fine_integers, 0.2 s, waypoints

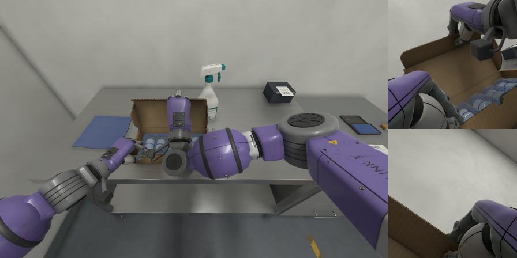R 575 55 211, 96 1 -27, 27 0 96, 0, tips 16 38 124, 25 51 125, 6 51 124, -10 41 58. L 452 175 71, 43 -36 -83, -82 22 -52, 0, tips 16 -48 122, 24 -51 126, 9 -50 126, -10 -42 59. Base. Head 0 47. Camera 170 0 499, 68 0 -73, 0 -100 0
57515,5517,21068,14042,14137,10709,0,1568,3819,12410,2457,5109,12524,598,5145,12368,-981,4068,5772,45174,17538,7069,-16753,23337,-8595,0,1611,-4788,12176,2376,-5085,12582,850,-5040,12607,-988,-4175,5908,0,0,0,12,8190

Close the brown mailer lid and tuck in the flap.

57790,5464,20381,12844,12903,11544,0,2128,7885,10054,1783,3210,11610,442,3504,11308,-979,4148,5665,45199,17526,6552,-16833,23369,-8510,0,1758,-6269,11469,1976,-3699,11966,463,-3738,11903,-990,-4210,5889,13,-21,1,20,8188
